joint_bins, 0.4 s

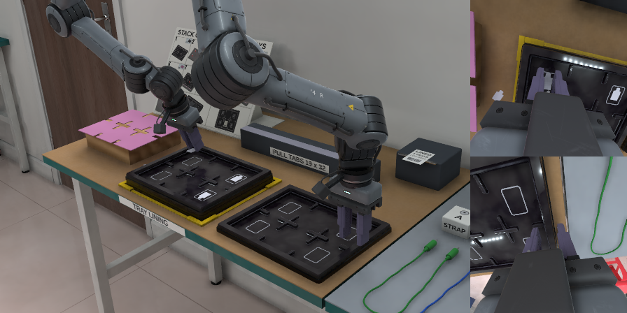R joints -37 33 19 91 -55 -43 49, 158 -488 48, 0 0 -100, -2 -100 0, 32. L joints 15 34 -92 103 20 -69 75, 243 91 64, 35 1 -94, 3 -100 0, 19. Torso joints 653. Base. Camera -727 -1087 732, 62 66 -42, 70 -71 -7

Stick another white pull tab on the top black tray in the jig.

128 128 128 128 128 128 128 88 127 127 127 126 126 131 126 47 128 128 128 128
